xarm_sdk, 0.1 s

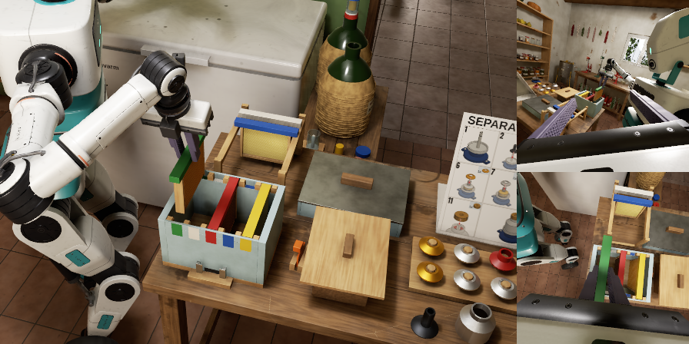R 322 -343 1054, 14 31 -94, 91 -41 0, 21. L 360 232 1215, -5 -100 -7, -92 1 40, 128. Base. Camera 278 -1282 1822, 15 74 -66, 98 -17 3
right.set_servo_cartesian([322.5, -342.5, 1054.0, 179.9, -20.0, 65.6])
right.set_gripper_position(143)
left.set_servo_cartesian([360.1, 232.4, 1214.6, 99.9, -66.1, -11.7])
left.set_gripper_position(850)
base.move(0.0, 0.0, 0.0)

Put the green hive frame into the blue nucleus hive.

right.set_servo_cartesian([322.4, -342.6, 1031.0, 180.0, -20.7, 65.5])
right.set_gripper_position(3)
left.set_servo_cartesian([360.0, 232.5, 1214.6, 99.9, -66.1, -11.7])
base.move(-0.3, 0.0, 0.0)
